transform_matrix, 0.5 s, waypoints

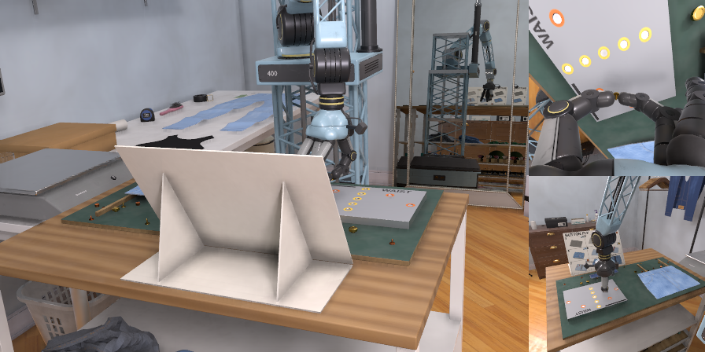R 626 298 76, 5 -2 -100, 91 -41 5, 5, tips 0 -16 158, 30 115 164, 0 12 160, -30 115 165. Base. Camera 1952 777 520, -86 -43 -29, -43 90 -7
matrix: 0.410 0.911 0.045 0.626 0.912 -0.409 -0.019 0.298 0.001 0.049 -0.999 0.076; gripper: 0.005; thumb: 0.000 -0.016 0.158; index: 0.030 0.115 0.164; middle: 0.000 0.012 0.160; ring: -0.030 0.115 0.165
base: 0.000 0.000 0.000

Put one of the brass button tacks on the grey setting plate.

matrix: 0.402 0.914 0.055 0.590 0.916 -0.401 -0.022 0.360 0.002 0.059 -0.998 0.060; gripper: 0.001; thumb: 0.000 -0.014 0.157; middle: 0.000 0.010 0.159; ring: -0.030 0.114 0.165
